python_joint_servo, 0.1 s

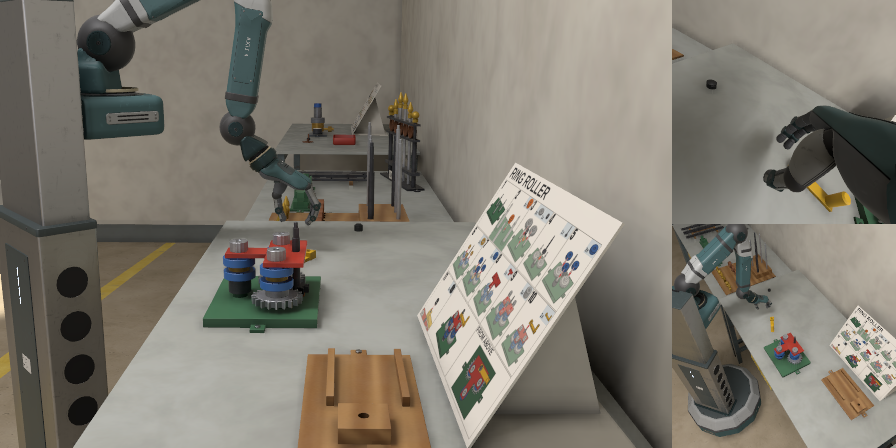R joints 40 51 138 -48 17, 374 -231 78, 15 11 -98, 59 -81 0, 44, tips 15 17 124, 24 76 126, 7 76 126. Torso joints 769. Base. Camera -596 -1475 437, 64 73 -23, 75 -66 1
arm.servo_j([0.698, 0.895, 2.413, -0.833, 0.300])
arm.gripper.move(0.044)
arm.move_thumb(0.015, 0.017, 0.124)
arm.move_index(0.024, 0.076, 0.126)
arm.move_middle(0.007, 0.076, 0.126)
torso.move(0.769)
base.move(0.000, 0.000, 0.000)

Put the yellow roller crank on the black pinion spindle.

arm.servo_j([0.699, 0.895, 2.413, -0.834, 0.299])
arm.gripper.move(0.045)
arm.move_index(0.024, 0.077, 0.126)
base.move(0.012, -0.001, -0.089)
